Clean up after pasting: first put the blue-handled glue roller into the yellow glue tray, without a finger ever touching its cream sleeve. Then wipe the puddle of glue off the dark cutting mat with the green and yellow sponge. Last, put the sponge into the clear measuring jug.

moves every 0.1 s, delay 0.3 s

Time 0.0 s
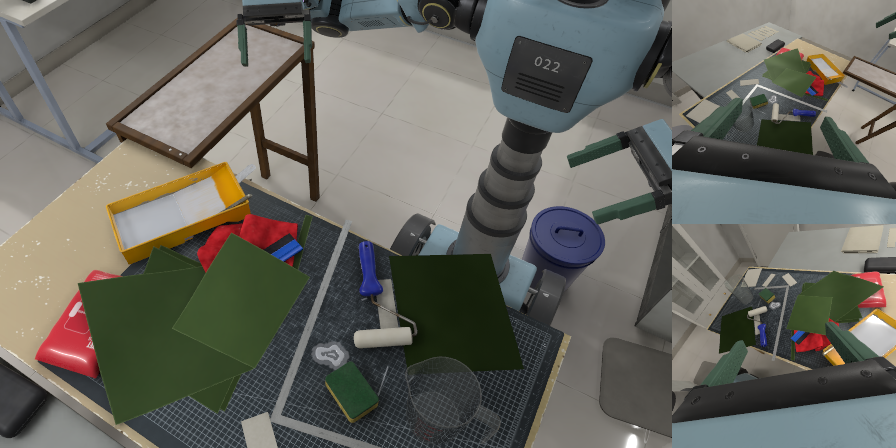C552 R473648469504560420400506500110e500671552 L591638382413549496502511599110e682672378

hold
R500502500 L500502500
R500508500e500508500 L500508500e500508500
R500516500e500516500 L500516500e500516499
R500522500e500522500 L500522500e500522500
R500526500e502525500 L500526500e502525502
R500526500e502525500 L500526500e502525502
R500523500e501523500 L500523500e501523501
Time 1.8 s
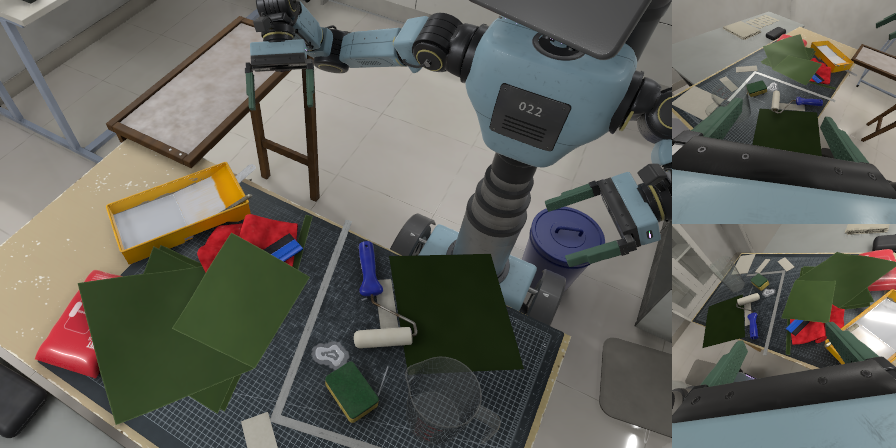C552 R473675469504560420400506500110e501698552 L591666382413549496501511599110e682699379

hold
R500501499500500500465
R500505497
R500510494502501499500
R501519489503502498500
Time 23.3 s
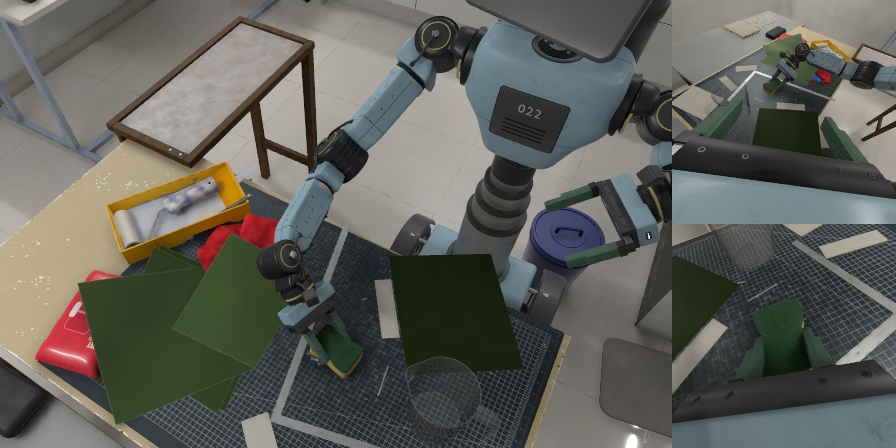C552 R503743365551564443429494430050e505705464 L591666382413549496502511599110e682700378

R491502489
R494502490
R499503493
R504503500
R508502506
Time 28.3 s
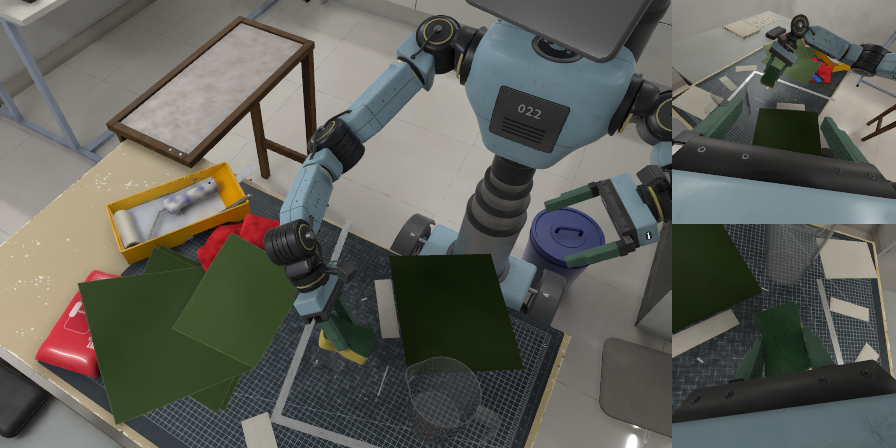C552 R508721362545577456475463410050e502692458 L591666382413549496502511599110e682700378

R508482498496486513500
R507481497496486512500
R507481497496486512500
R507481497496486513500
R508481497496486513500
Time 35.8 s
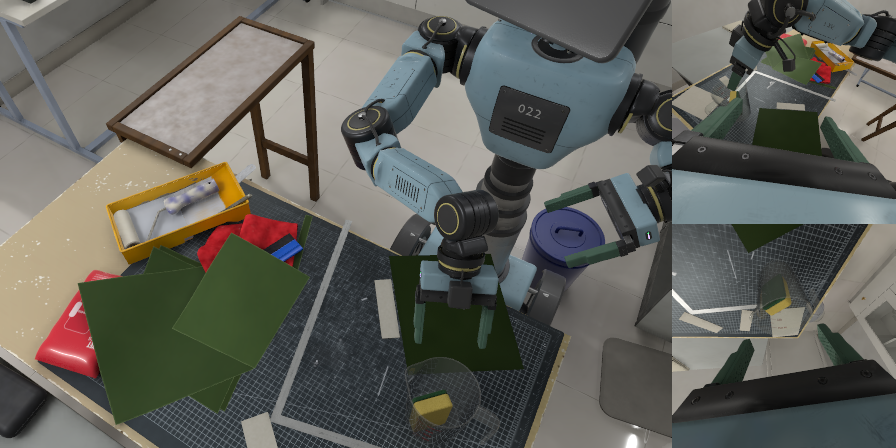C552 R548692346497586449600498490090e519667439 L591666382413549496502511599110e682700378

hold
hold
hold
hold
hold
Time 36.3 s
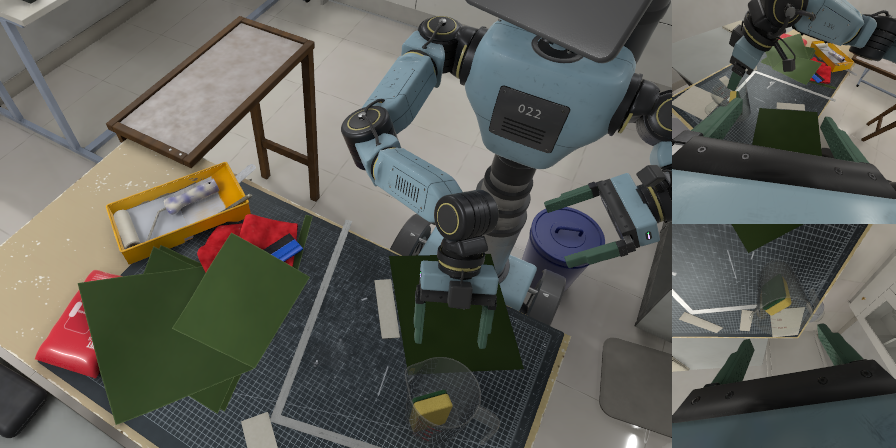C552 R548692346497586449600498490090e519667439 L591666382413549496502511599110e682700378

done
